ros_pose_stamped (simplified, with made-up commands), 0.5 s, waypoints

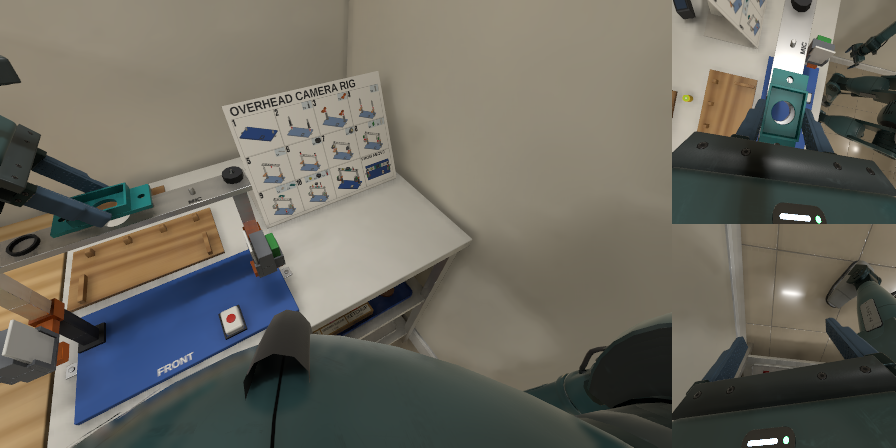R 137 -355 429, 0 -1 -100, -66 76 -1, 110. L 410 261 1074, 17 -46 -87, -94 -34 0, 49. Base. Head -9 49. Camera 107 -12 1326, 65 -10 -75, -15 -99 0
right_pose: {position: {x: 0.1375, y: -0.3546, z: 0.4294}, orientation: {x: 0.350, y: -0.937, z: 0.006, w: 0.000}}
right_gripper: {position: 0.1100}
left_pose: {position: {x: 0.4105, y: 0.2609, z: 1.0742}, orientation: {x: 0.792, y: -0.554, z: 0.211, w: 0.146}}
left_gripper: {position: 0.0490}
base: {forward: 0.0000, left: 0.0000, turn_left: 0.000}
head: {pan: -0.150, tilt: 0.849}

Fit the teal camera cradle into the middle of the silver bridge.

right_pose: {position: {x: 0.1376, y: -0.3549, z: 0.4296}, orientation: {x: 0.349, y: -0.937, z: 0.006, w: 0.000}}
left_pose: {position: {x: 0.4149, y: 0.2609, z: 1.0566}, orientation: {x: 0.792, y: -0.554, z: 0.212, w: 0.145}}
left_gripper: {position: 0.0390}
base: {forward: 0.0000, left: 0.0001, turn_left: 0.000}
head: {pan: -0.149, tilt: 0.849}
